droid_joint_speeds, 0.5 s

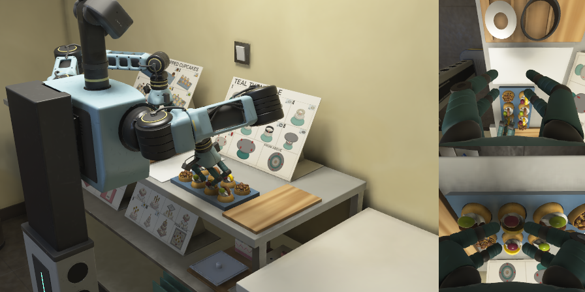R joints 100 21 -115 117 70 -69 11, 408 -31 48, 29 0 -96, -1 100 0, 30, tips 19 -23 109, 19 23 109, -19 23 109, -19 -23 109. L joints 111 66 -107 119 -81 88 52, 413 254 165, 0 0 -100, 100 0 0, 43, tips 19 30 131, 19 -30 131, -19 -30 131, -19 29 131. Torso joints 710. Base. Camera -552 -1180 774, 60 70 -37, 76 -65 -1

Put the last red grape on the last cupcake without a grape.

[0.28, 0.42, 0.34, -0.24, 0.85, -0.32, -0.90, 0.73, 0.000, 0.000, 0.000, 0.000, 0.000, 0.000, 0.000, 0.000, 0.000, 0.000, 0.000, 0.000, 0.00, 0.00, 0.00, 0.00, 0.00, 0.00, 0.00, 0.61, 0.000, 0.000, 0.000, 0.000, 0.000, 0.000, 0.000, 0.000, 0.000, 0.000, 0.000, 0.000, -0.001, 0.000, 0.000, 0.000]
